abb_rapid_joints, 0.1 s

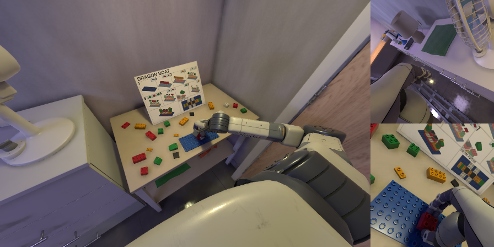R joints 6 68 -29 127 30 -63 55, 447 -314 32, 0 0 -100, 100 -4 0, 26, tips 15 25 124, 23 66 125, 7 66 125, -10 42 56, -22 42 51. L joints -4 143 56 115 124 -115 112, 323 242 522, -5 4 -100, -45 -89 -2, 96, tips 15 12 123, 21 -106 124, 4 -106 125, -13 -107 122, -28 -104 102. Torso joints 631. Base. Head -29 48. Camera 118 -38 601, 58 -33 -74, -49 -87 0
T_ROB_R: MoveAbsJ [6.5,67.7,-29.4,126.5,29.6,-62.8,54.9], vmax, fine, tool0;
T_ROB_R: g_MoveTo 25.9;
T_ROB_R: Set_thumb [15.2,25.3,124.1];
T_ROB_R: Set_index [23.3,66.2,124.9];
T_ROB_R: Set_middle [6.8,66.1,124.9];
T_ROB_R: Set_ring [-10.0,42.1,56.0];
T_ROB_R: Set_little [-21.8,41.9,50.7];
T_ROB_L: MoveAbsJ [-4.0,143.3,55.9,114.8,123.6,-115.3,111.8], vmax, fine, tool0;
T_ROB_L: g_MoveTo 96.0;
T_ROB_L: Set_thumb [15.0,12.0,123.1];
T_ROB_L: Set_index [21.1,-105.7,124.2];
T_ROB_L: Set_middle [4.0,-106.2,125.3];
T_ROB_L: Set_ring [-12.6,-106.9,121.5];
T_ROB_L: Set_little [-28.2,-104.4,102.2];
Set_torso [630.9];
Set_base [0.0,0.0,0.0];
Set_head [-29.3,48.1];

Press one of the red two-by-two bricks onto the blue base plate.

T_ROB_R: MoveAbsJ [6.8,67.4,-29.6,125.9,29.8,-62.7,54.5], vmax, fine, tool0;
T_ROB_R: g_MoveTo 10.9;
T_ROB_R: Set_thumb [17.1,50.6,115.6];
T_ROB_R: Set_index [21.7,53.4,121.2];
T_ROB_R: Set_middle [6.0,53.4,120.1];
T_ROB_R: Set_ring [-10.5,41.7,56.7];
T_ROB_R: Set_little [-21.4,41.9,50.7];
T_ROB_L: MoveAbsJ [-4.1,143.4,55.9,114.7,123.6,-115.3,111.7], vmax, fine, tool0;
Set_base [0.0,0.1,0.0];
Set_head [-29.2,48.1];
